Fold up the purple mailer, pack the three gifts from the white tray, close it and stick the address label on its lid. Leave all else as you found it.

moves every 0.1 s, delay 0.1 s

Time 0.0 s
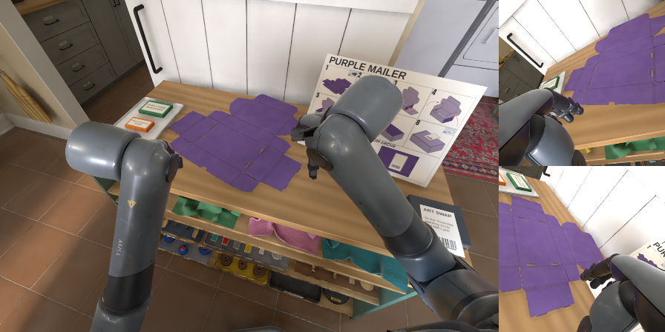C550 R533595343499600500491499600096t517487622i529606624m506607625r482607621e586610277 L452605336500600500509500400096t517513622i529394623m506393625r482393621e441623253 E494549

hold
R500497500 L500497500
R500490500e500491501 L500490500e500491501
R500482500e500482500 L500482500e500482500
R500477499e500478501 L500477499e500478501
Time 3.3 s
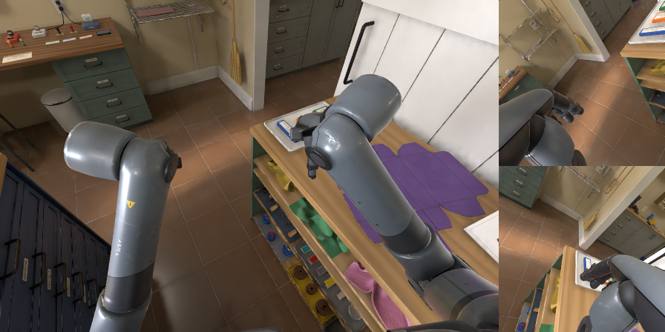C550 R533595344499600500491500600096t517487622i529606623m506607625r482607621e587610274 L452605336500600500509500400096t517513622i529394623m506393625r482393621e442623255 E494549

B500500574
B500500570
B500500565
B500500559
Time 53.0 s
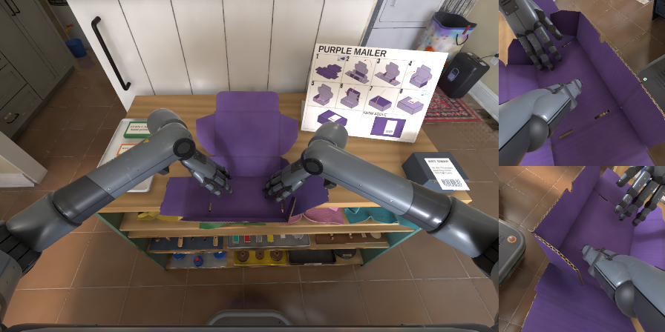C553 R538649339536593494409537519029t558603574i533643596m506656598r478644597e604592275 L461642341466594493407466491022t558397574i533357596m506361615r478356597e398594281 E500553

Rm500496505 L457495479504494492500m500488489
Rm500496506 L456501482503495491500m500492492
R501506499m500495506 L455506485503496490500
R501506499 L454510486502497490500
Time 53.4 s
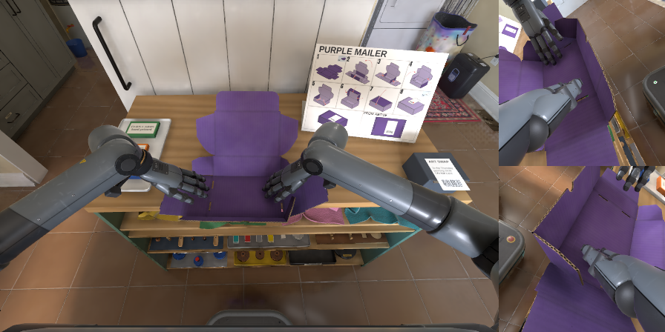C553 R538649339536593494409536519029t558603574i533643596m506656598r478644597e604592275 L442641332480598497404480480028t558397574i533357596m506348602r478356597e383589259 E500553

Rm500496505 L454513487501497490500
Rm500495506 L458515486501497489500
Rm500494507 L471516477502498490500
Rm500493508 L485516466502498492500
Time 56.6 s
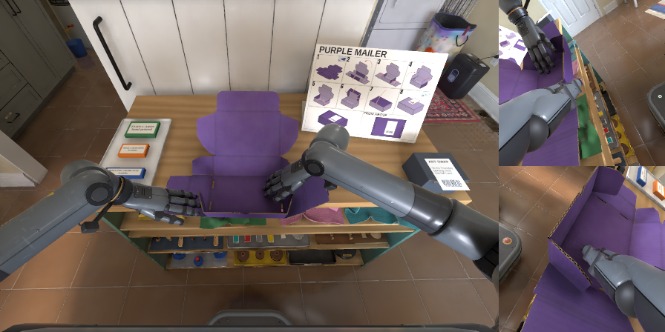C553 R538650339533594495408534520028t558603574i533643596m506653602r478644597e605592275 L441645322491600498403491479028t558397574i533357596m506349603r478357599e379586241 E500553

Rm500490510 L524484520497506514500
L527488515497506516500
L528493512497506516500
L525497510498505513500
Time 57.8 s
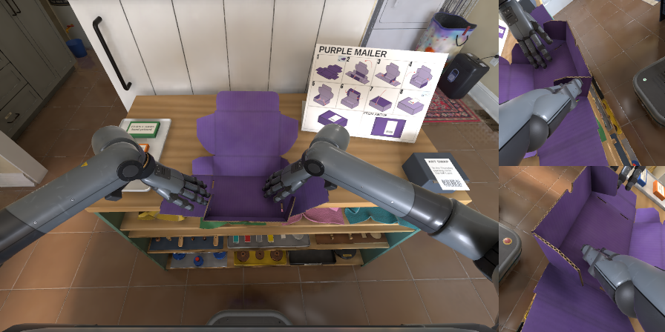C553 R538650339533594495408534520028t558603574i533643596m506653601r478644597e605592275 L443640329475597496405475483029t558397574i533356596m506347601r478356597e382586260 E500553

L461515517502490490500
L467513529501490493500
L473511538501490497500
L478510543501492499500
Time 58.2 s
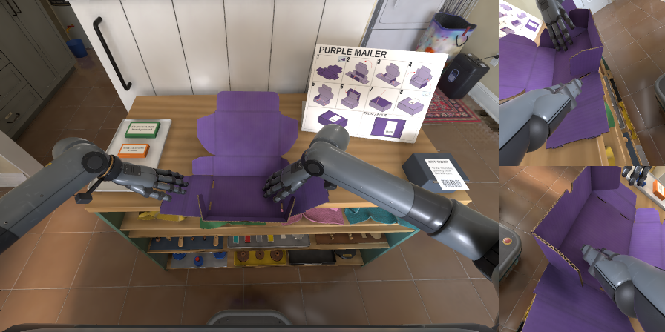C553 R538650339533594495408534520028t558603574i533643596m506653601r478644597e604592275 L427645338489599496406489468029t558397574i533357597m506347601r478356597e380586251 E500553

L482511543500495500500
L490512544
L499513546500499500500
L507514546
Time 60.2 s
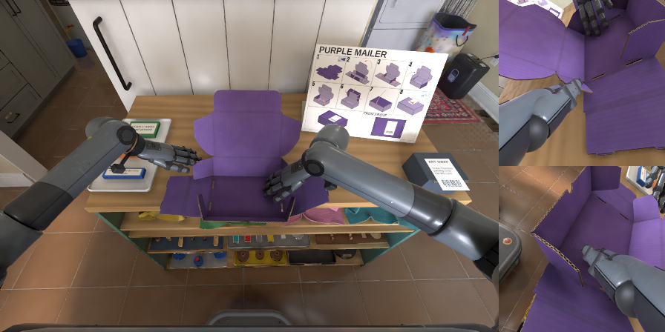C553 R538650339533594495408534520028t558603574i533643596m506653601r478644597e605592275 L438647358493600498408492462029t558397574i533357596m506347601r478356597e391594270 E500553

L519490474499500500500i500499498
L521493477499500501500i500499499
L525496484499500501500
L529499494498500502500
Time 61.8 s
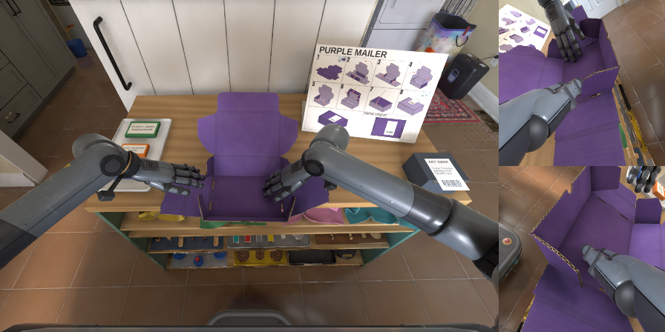C553 R538650339533594495408534520028t558603574i533643596m506652602r478644597e605592275 L440642337494600499406494467028t558397574i533358597m506347601r478356597e382589254 E500553

L462506485501499495500
Rm500487512 L467511478501497496500
L471514473501496496500
Rm500487513 L480515470501496496500
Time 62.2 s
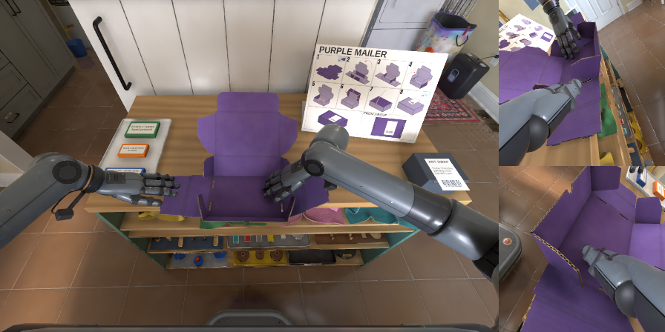C553 R538650339533594495408533519028t558603574i533643596m506652601r478644597e605592275 L424644329502600501406502465028t558397574i533358597m506347601r478356597e378584240 E500553

L491517467501495496500
Rm500487513 L501518466501495497500
Rm500488512 L508517465500496497500
L510514469500497498500
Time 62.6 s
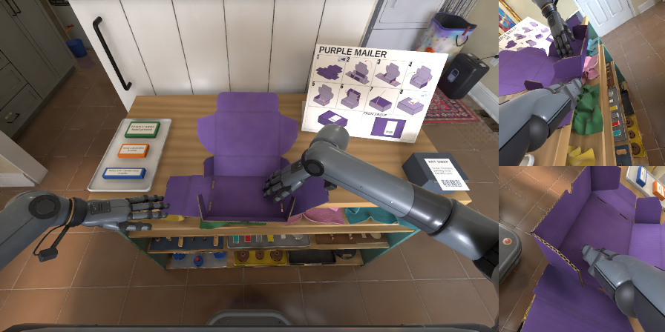C553 R538650339533594495408533520028t558603574i533643596m506653602r478644597e605592275 L421651314508600504409509458028t558397574i533358597m506347601r478356597e379582223 E500553

L509510477500498499500
L507506486500499499500
hold
hold
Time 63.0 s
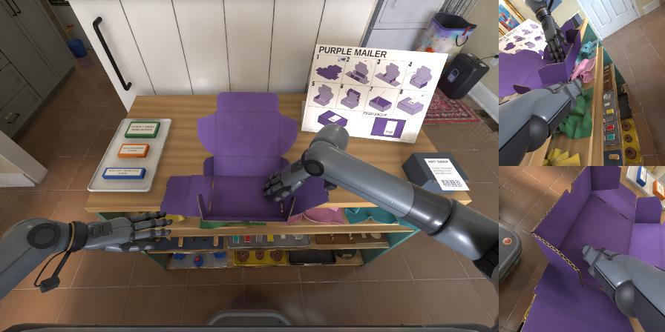C553 R538650339533594495408534520028t558603574i533643596m506653601r478644597e604592275 L424655304510599505411511456028t558397574i533358597m506347601r478356597e382581212 E500553

L500501502
hold
hold
L502507497500496499500
L504515493501492498500
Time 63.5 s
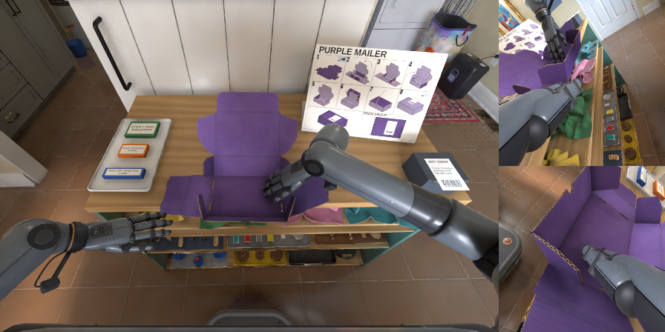C553 R538650339533594495408534520028t558603574i533643596m506653601r478644597e604592275 L424655304510599505411511456028t558397574i533358597m506347601r478356597e383581212 E500553

L505523492501492498500
L505528496501494499500
L504529504
L503524513500499500500
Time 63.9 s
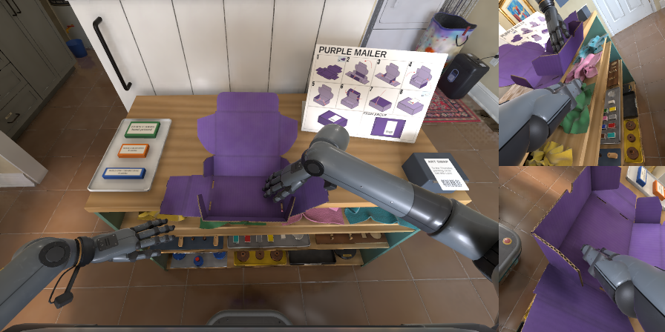C553 R538650340533594495408534520028t558603574i533643596m506653601r478644597e604592275 L426664301512599507416514447028t558397574i533358597m506347601r478356597e387584207 E500553

L503513523
Rm500488512 L502501529
L501486521502501501500
L499475510505504502500
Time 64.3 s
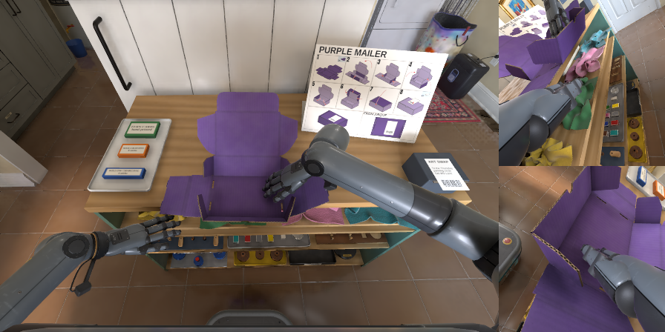C553 R538650339533594495408534520028t558603574i533643596m506653601r478644597e605592275 L427670309512599507417514446028t558397574i533358597m506347601r478356597e387591215 E500553

L495475509508508503500
L493481514509511503500
L494487524508513503500
L496491532506514502500
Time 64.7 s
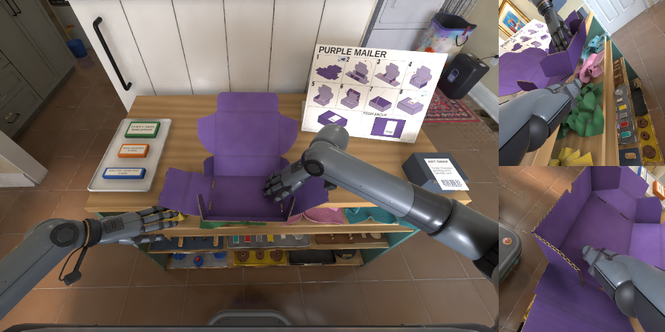C553 R538650340533594495408534520028t558603574i533643596m506653601r478644597e604592275 L426660314509598517411516457028t558397574i533358597m506347601r478356597e384588216 E500553

L497492536504514501500
L498490537502512501500
L498489536499509501500m500498498
Rm500487512 L500487534496508501500
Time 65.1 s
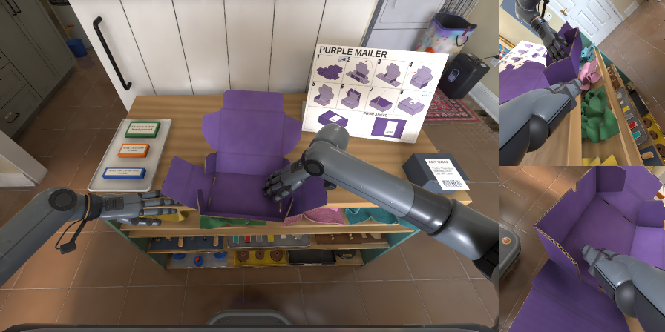C553 R538650340533594495408534520028t558603574i533643596m506653601r478644597e605592274 L425655328511597522404516478028t558397574i533358597m506349603r478356597e383590230 E500553

L510485527494507501500m500498498
L521483518492506502500m500498498
L530486510490505503500m500498497
L535491505490503504500
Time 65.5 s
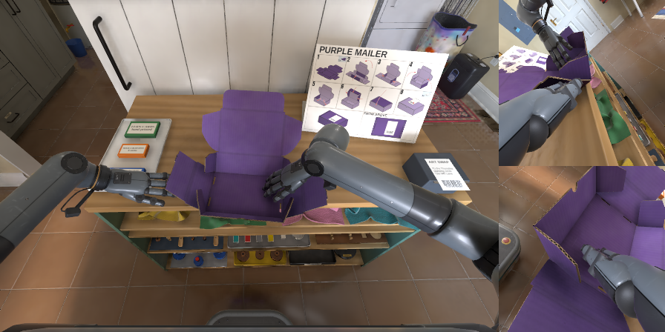C553 R538650340533594495408534520028t558603574i533643596m506653601r478644597e605592274 L429649338511599513402512488028t558397574i533358597m506348603r478356597e383591247 E500553

L537496502492501505500m500497497
L536499501495500505500m500498498
L530501501497499505500m500501501
L519500502499499504500m500500499
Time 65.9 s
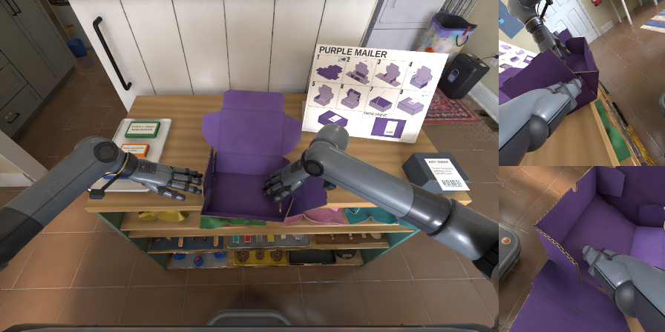C553 R538650340534594495408534521028t558603574i533643596m506653601r478644597e605593275 L444646339504600501401504490030t558397574i533358597m506344598r478356597e385592258 E500553

L491497502500499501500m500501500
Rm500487513 L465492503500499498500m500499498
L452487502
L452483501499499501500
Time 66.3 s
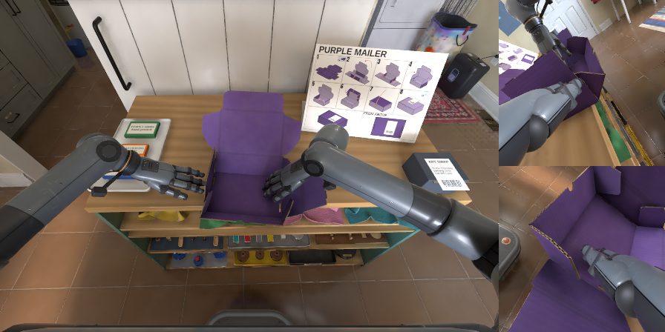C553 R537650339533594495408534521028t558603574i533643596m506653600r478644597e604592274 L441644339503600501401503490027t558397574i533358597m506349604r478356597e383590257 E500553

L461475502499500504500
L472466502498500506500
Rm500486514 L488458504498499510500
L500457504498498513500m500497496
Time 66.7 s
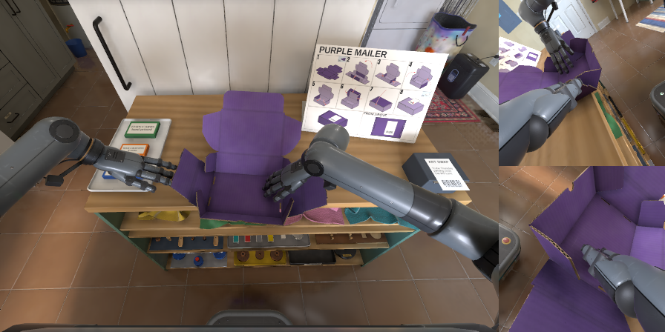C553 R538650340534594495408534521028t558603574i533643596m506653601r478644597e605592274 L424632339499600500401499489027t558397574i533358597m506349604r478356597e379582255 E500553

L504472503498498510500
hold
R503511497
hold
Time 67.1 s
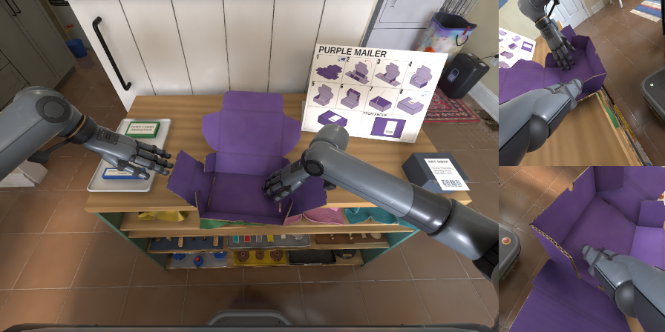C553 R538650340533594495408534521028t558603574i533643596m506654601r478644597e604592274 L423620340486599498402486487027t558397574i533358597m506349604r478356597e376575258 E500553

L500501502m500498497
Rm500486513 Lt510507504i499504505m500502502r500500501
Lt523532520i498514514m500509507r501506506
Lt515562538i497528523m500523515r502514514
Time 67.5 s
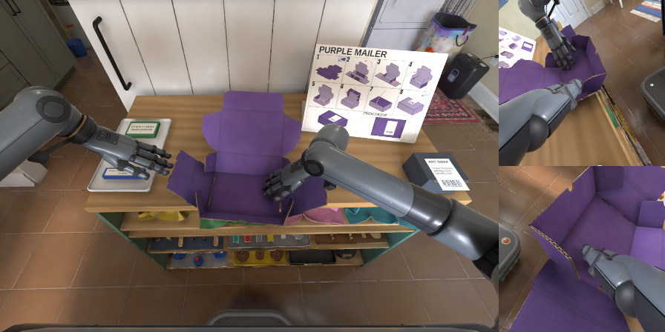C553 R538650340533594495408534521028t558603574i533643596m506653601r478644597e604592274 L423620340486599498402486487027t559398574i533358597m506350605r478355597e376575258 E500553

Rm500486513 Lt482586545i497529520m500536516r503524518
Lt441587532i498520512m500533511r503525516
Lt443561513i499512506m500521505r502519510
L501500502t463530500r501514506
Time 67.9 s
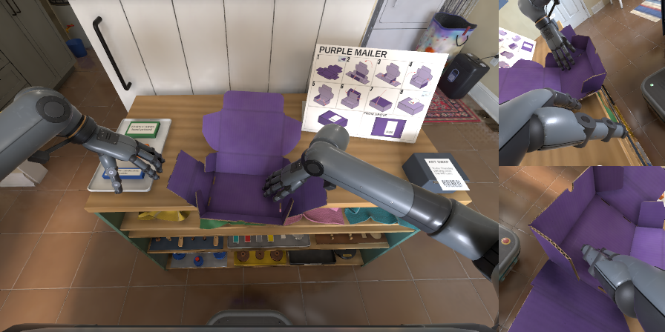C553 R538650340533594495408533521028t558603574i533643596m506653602r478644597e604592274 L423620340486599498402486487077t556480623i530388621m506385623r481378615e377575258 E500553

Lt486513497r501509503
hold
hold
L509503508500504497500t499498501i500503501m500503500r500503500
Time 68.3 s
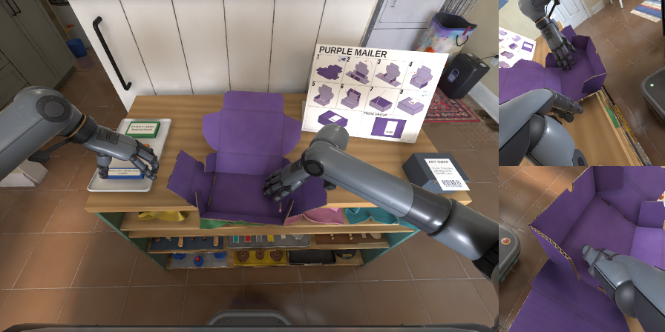C553 R538650340533594495408533521028t558603574i533643596m506653602r478644597e604593274 L423620340486599498402486487096t518512622i529393623m506393625r482393621e377575258 E500553

L518504514499508495500t499492502i499508502m500509500r501508500
R505511497 L522504517499509495500t499489501i499511501m500512500r501512500
L522504517499508495500t500487501i499512500m500512500r501512500
Rm500487513 L521504516499508495500i499510500m500512500r501512500
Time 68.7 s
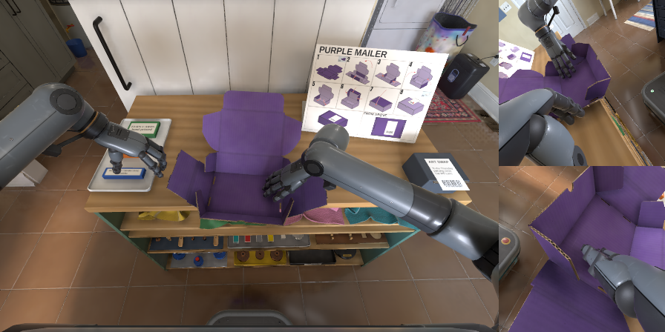C553 R538650340533594495408534521028t558603574i533643596m506653601r478644597e605592274 L430621344492600498400492497089t517507623i528401625m506401625r483401621e380579265 E500553

L521504516499508495500t500495499i499511500m500512500r501512500
L521504516499508495500t500496498i499512500m500512500r501512500
L521504516500508495500t500492499i499511500m500512500r501512500
L521504516500508495500t500489500i499511500m500512500r501512500
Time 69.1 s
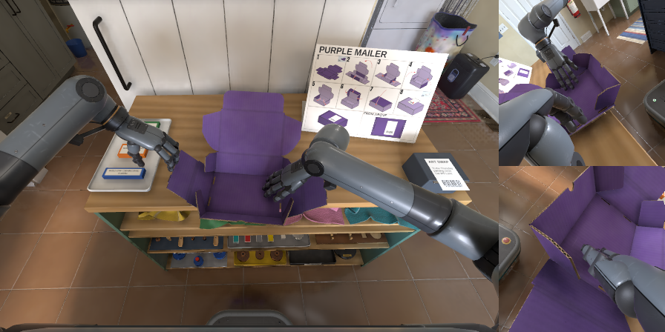C553 R538650340533594495408534521028t558603574i533643596m506654601r478644597e605592274 L440623350499600497400499509065t517497624i527415625m506415625r484416621e387583275 E500553

Rm500485514 L521504516499508494500t500488500i499511500m500511500r501511500
L521504516499508494500t500489500i499505500m500505500r500505500
L521504517499508495500t500490500i500504500m500504500r500503500
L520504516499508495500t500493499i500506499m500503499
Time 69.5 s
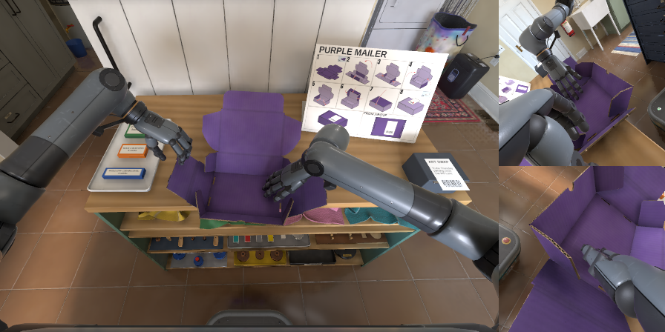C553 R538650340533594495408534521028t558603574i533643596m506653601r478644597e605592274 L449624357507600496403508522039t517484624i526428625m506428625r485429621e395586285 E500553

L521504517500508495500t500501500i500502500m500501500
L521505517500509495500t499500500i500501500r500501500
L524507516499509495500t499491499i500503500m500502500
L525508517498508494500t499486498i500504499
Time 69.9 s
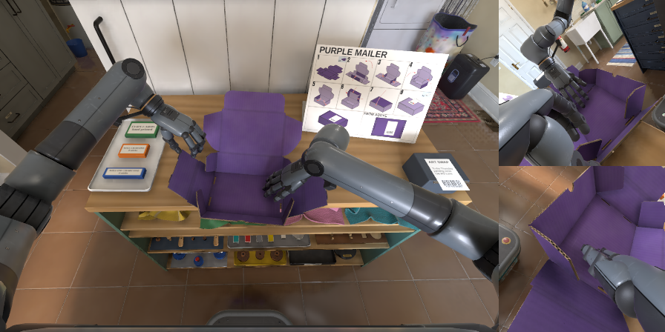C553 R538650340534594495408534521028t558603574i533643596m506652602r478644597e605592275 L458625364514599493407515534038t518485624i526431625m506430624r485429621e405586295 E500553

L524510516499508494500t498486498i500504499r501506500
L516514510499505497500t498499500i500496500m500498500r500499500
L507516503498502499500r500499500
L503517500498501500500
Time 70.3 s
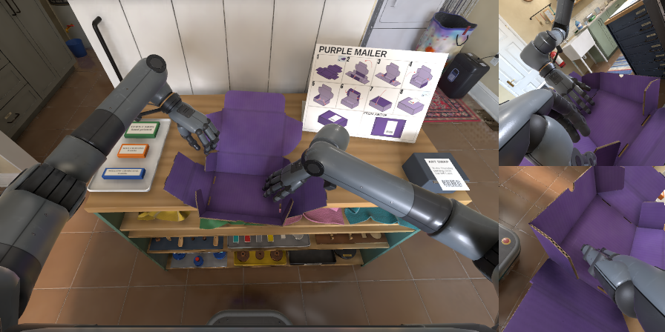C553 R537650339533594495408533520028t558603574i533643596m506653601r478644597e604592274 L467628368519598489412522543022t517472622i525434624m506432624r486433621e416584302 E500553

R503511497 L502518500498500501500t500502501
L503518500497500501500
L503518500497500501500
Rm500487513 L503515501
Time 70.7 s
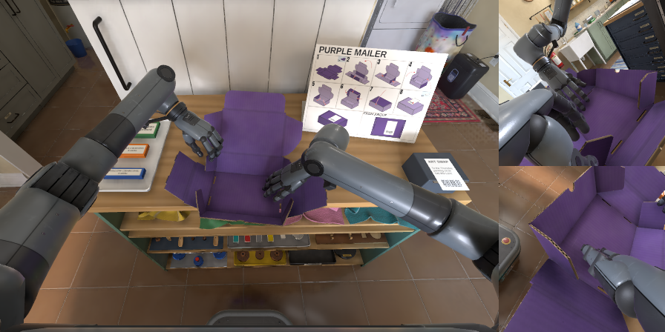C553 R538650340533594495408534520028t558603574i533643596m506653602r478644597e604593275 L469636367518597485413523543030t517476623i526430624m506430624r485430621e420585304 E500553

L502511501499500500500
hold
hold
hold
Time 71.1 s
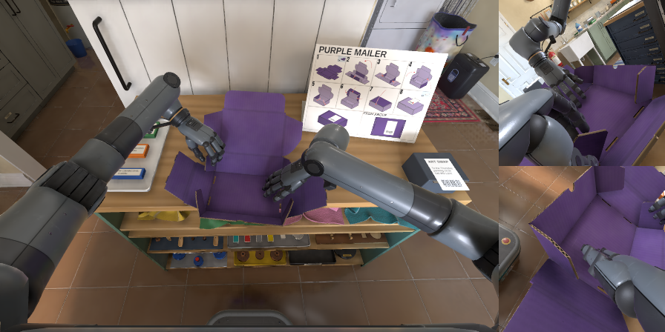C553 R538650340533594495408533520028t558603574i533643596m506653602r478644597e604592275 L469640367518597484413523543030t517476624i526430624m506430624r485430621e423586305 E500553

L500502501t500495500i500504500m500505500r500506500
Rm500487512
Lt500495500
R504511497 Lt500496500i500504500m500505500r501506500
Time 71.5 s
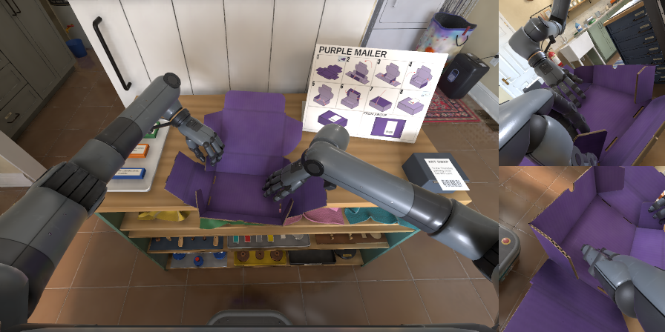C553 R538650340533594495408533520028t558603574i533643596m506652602r478644597e604592274 L469640367518597484413523543022t517472624i525433624m506434624r486435621e423586304 E500553

Rm500488512 L501501502t500496500i500504500m500505500r501506500
Lt500496500i500504500m500505500r501506500
Rm500488512 Lt500496500i500504500m500505500r501506500
Lt500496500i500504500m500505500r501506500
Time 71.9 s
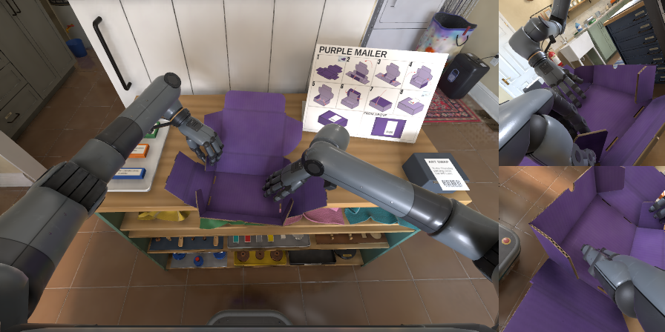C553 R538650340533594495408534520028t558603574i533643596m506653602r478644597e604592274 L470640367518597484413523543013t517468624i525437624m506439624r486441621e423586304 E500553

Lt500496500i500504500m500505500r501506500
Lt500495500i500504500m500505500
Lt500495500i500504500m500505500
Rm500488512 Lt500495500i500504500m500505500
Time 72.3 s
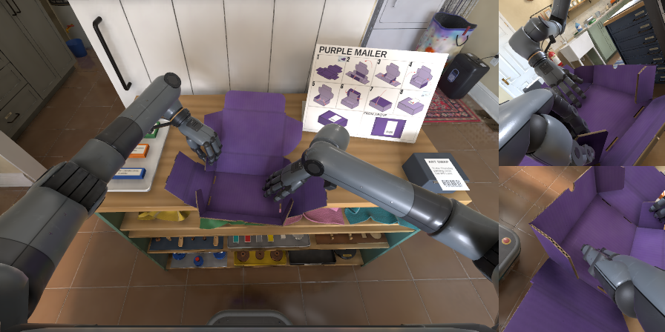C553 R538650340533594495408534520028t558603574i533643596m506653602r478644597e604592274 L470640367518597484413523543003t517463624i524442625m506445625r487448621e423586304 E500553

Lt499500500i500505500m500501500
Lt500498499i500502500m500501499r500501499
Rm500488512 Lt501484494i499507497m500505497r500503499
Lt504470487i499513494m500509496
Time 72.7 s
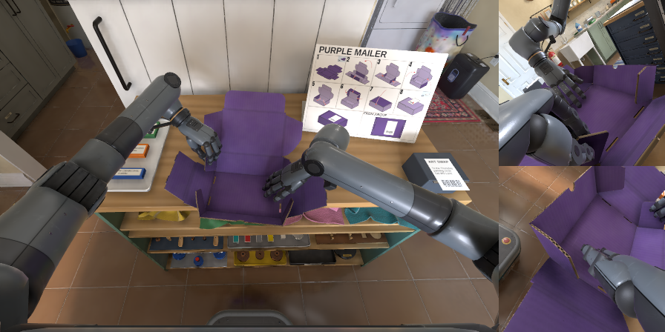C553 R538650340533594495408534520028t558603574i533643596m506653601r478644597e604592275 L470640367518597484413523543000t517463624i524445625m506447625r487449621e423586305 E500553

Lt506462479i498519490m500512494r500505498
Lt506464480r500506497
Rm500487511 Li498520490
hold
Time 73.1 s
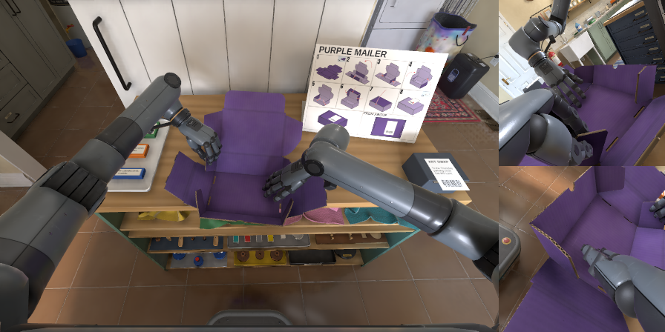C553 R538650340533594495408534520028t558603574i533643596m506653601r478644597e604592274 L470640367518597484413523543000t517459623i524445624m506447625r487449621e423586304 E500553

hold
Rm500486513
Rm500487512
L499501501
Rm500487513
hold
Rm500486514
hold
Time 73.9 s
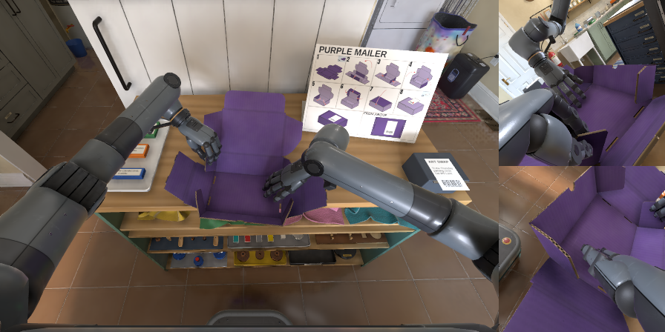C553 R538650340533594495408534520028t558603574i533643596m506653601r478644597e604592274 L470640367518597484413523543000t517459623i524445624m506447625r487449621e423586304 E500553

Rm500486514 L499501501500500501500
L500501498503498504500
L502502494506496506500
Rm500487513 L504503490508492508500e472511478
L505504487510489509500
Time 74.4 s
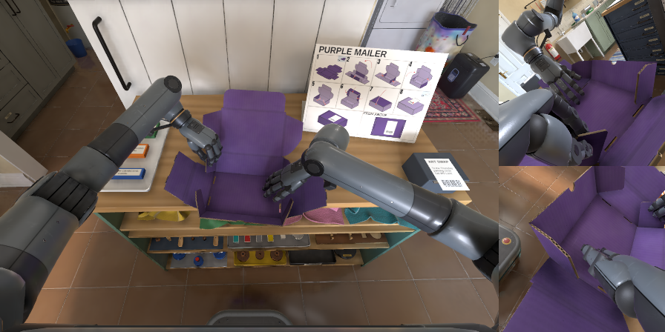C553 R538650340533594495408534520028t558603574i533643596m506653601r478644597e604592274 L470640365512599491410515541000t517459623i524445624m506447625r487450621e418588301 E500553

R503511497 L505506486510488509500
L505508486510487508500
L505509487509485506500
L505511487508484504500
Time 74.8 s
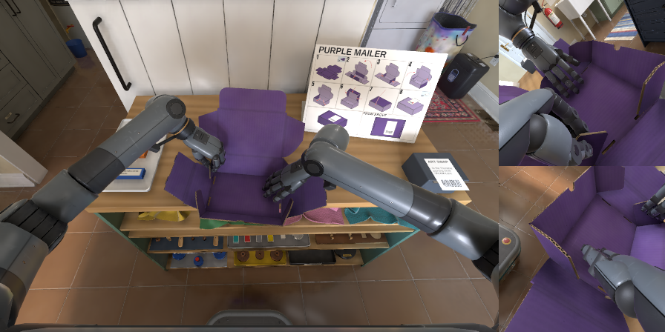C553 R538650340533594495408534520028t558603574i533643596m506653601r478644597e604593275 L472641360500600510403498524000t517459623i524445624m506447624r487450620e406593290 E500553

L505512488508484502500
L504513490507484500500
L503512493505486498500
L502510495503490498500
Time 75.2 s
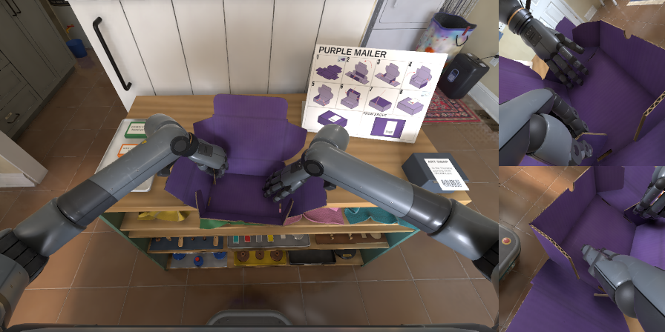C553 R538650340533594495408534520028t558603574i533643596m506653601r478644597e604593275 L475644356495597523400495501000t516459623i524445624m506447624r487449620e400598279 E500553

L501510498501495499500
Rm500487514 L500510499
L498509500
Rm500487513
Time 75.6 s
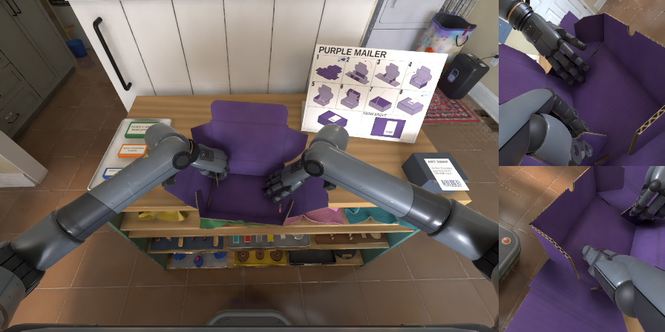C553 R538650340533594495408534521028t558603574i533643596m506653602r478644597e604593275 L476645355495596526400496495000t516459623i524445624m506447624r487450620e399600275 E500553

hold
hold
Rm500489510 L499508502
Rm500490509 L499510502
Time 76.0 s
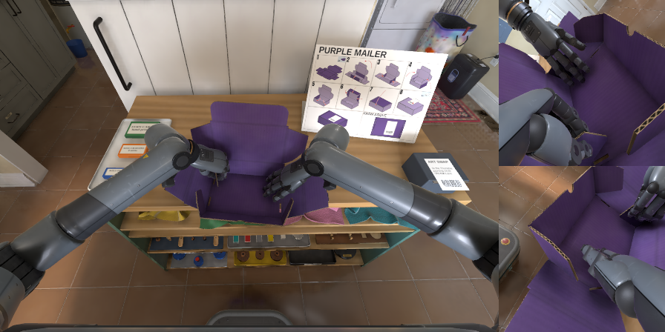C553 R537650340533594495408533521027t558603574i533643596m506651605r478644597e604593275 L476645355495596526400496495000t516459623i524445624m506447624r487450620e399600275 E500553

Rm500490508 L498511501
Rm500490508 L498512502
Rm500490507
L498510503
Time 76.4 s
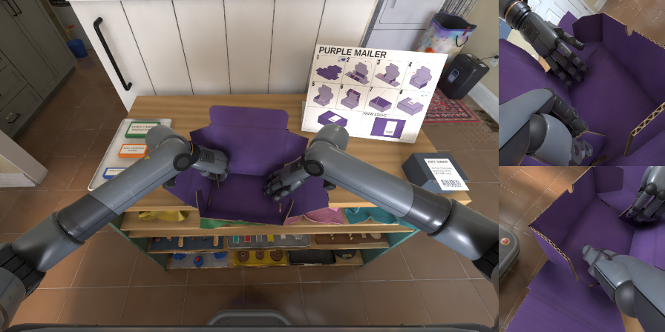C553 R537650340533594495408533521027t558603574i533643596m506651604r478644597e604593275 L476646355495596526400497495000t517459623i524445625m506448624r487450620e400600275 E500553

R505512498m500491507 Lt506466481i498522489r500504498
R504511498m500490508 L498509503498499500500
Rm500491508 L497509503
R503508498m500492508
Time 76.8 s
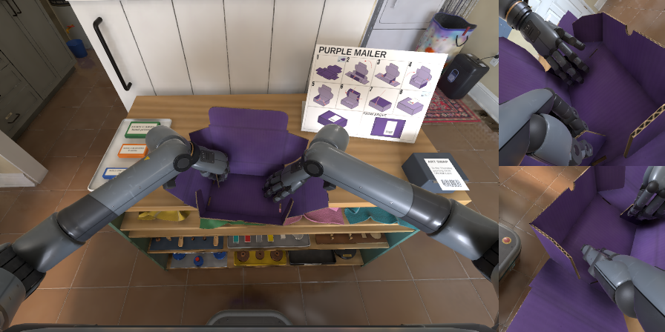C553 R538651340534594495408534521028t558603574i533643596m506654599r478644597e604593275 L476646355495596526400497494000t517459623i524445625m506448624r487451620e400601275 E500553

R502495498m500488512 L497511503
R502480498m500487514
R501465497498503498500m500493508 L497511503
R498456494500507503500m500504498 L497512503t505465481i498521490r500502499
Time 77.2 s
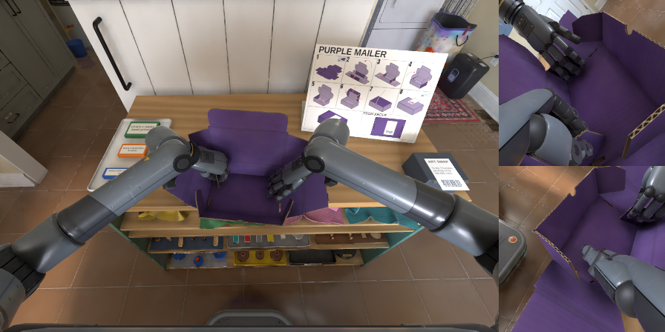C553 R539644338537593492410538520023t558603574i533643596m506643610r478644597e605591276 L476647355495596526400497494000t517459623i524444625m506448624r487451620e399601274 E500553

R494454492501509506500m500509493
R488456493502510508500m500508493
R477464495502511509500
R467473496503511509500m500502498
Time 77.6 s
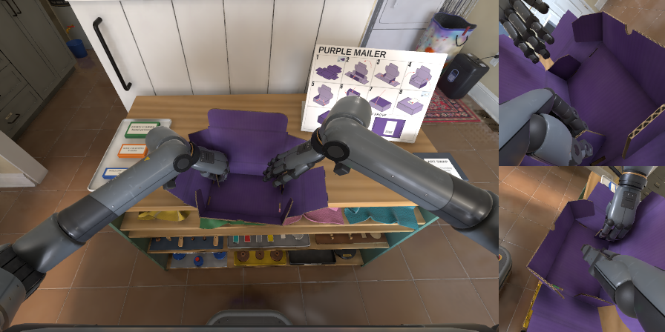C553 R534624334525596491410527534028t558603574i533643596m506652603r478644597e609587274 L476647355495596526400497494000t517459623i524444625m506448624r487450620e399601274 E500553

R459480499503509509500m500501498 L497513503
R456484502503508508500m500501498
R455488509503507507500m500502498
R458492518503505506500m500502498
